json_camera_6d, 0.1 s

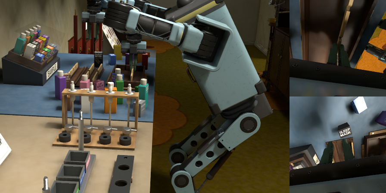R -255 -297 2063, -5 94 32, 100 6 0, 24. L -54 -130 1890, -4 94 34, 100 5 0, 5. Base. Camera 525, 4 -95 -31
{"right": {"position": [-0.255, -0.297, 2.063], "rotation": [0.023, -0.322, 0.946, 0.998, 0.057, -0.005], "gripper": 0.024}, "left": {"position": [-0.054, -0.130, 1.890], "rotation": [0.015, -0.337, 0.941, 0.999, 0.047, 0.001], "gripper": 0.005}, "base": [0.000, 0.000, 0.000]}

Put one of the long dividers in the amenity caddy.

{"right": {"position": [-0.255, -0.297, 2.063], "rotation": [0.025, -0.321, 0.947, 0.998, 0.058, -0.006], "gripper": 0.024}, "left": {"position": [-0.053, -0.124, 1.888], "rotation": [0.014, -0.320, 0.947, 0.999, 0.040, -0.002], "gripper": 0.000}, "base": [0.000, 0.000, 0.000]}
